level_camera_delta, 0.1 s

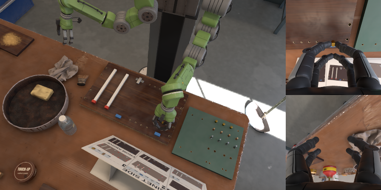R -447 969 942, -30 94 -16, 50 1 -87, 72, tips 18 -44 146, 18 44 146, -18 44 146, -18 -44 146. L 117 967 387, -7 99 -15, 88 -1 -47, 6, tips 18 10 146, 18 -12 146, -18 -5 145, -18 6 146. Base. Camera 1064, 2 87 50, 100 -3 0

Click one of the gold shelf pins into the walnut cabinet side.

R500500500500500500501t500500500i500500500m500500500r500500500 L449503501500516501494t500482491i500526486m500522487r500477486 B500500500
